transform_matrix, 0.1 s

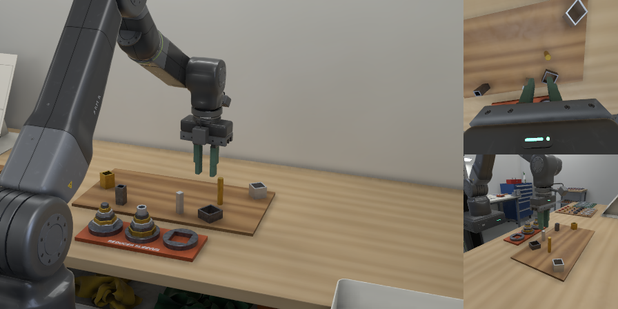R 652 -87 913, 0 0 -100, -8 -100 0, 25. Base. Camera -599 -496 1476, 90 25 -37, 28 -96 3
matrix: 0.996 -0.084 -0.003 0.652 -0.084 -0.996 0.001 -0.087 -0.003 -0.001 -1.000 0.913; gripper: 0.025
base: 0.000 0.000 0.000

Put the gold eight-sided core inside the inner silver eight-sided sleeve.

matrix: 0.995 -0.103 0.004 0.686 -0.103 -0.995 -0.002 -0.106 0.004 0.001 -1.000 0.904
